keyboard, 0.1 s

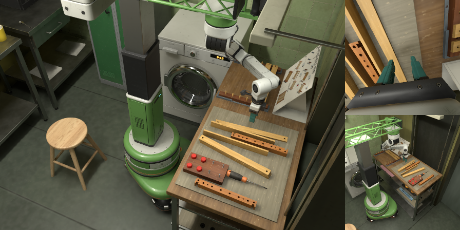R 434 1367 1248, 0 100 0, 48 0 88, 44. Base. Camera 2311, -1 73 68, 100 1 0

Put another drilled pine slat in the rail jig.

> a4 f13 s9 q2
